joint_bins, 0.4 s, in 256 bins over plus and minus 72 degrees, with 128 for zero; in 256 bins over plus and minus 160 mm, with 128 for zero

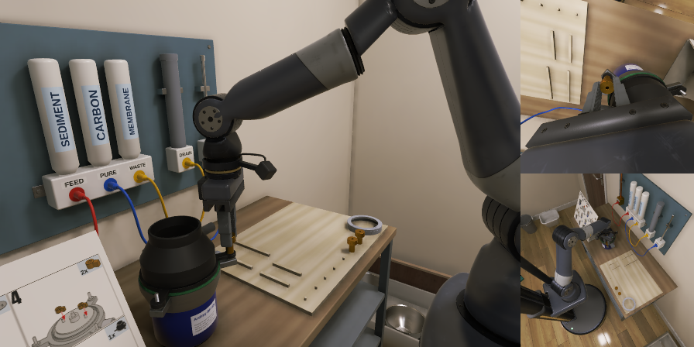R joints -26 35 78 -1 67 -4, 495 208 172, 0 -1 -100, -50 87 -1, 24. Torso joints 485. Base. Camera 100 582 457, 61 -73 -29, -77 -63 -4

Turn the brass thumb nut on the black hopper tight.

128 128 128 128 127 219 0 128 128 128 128
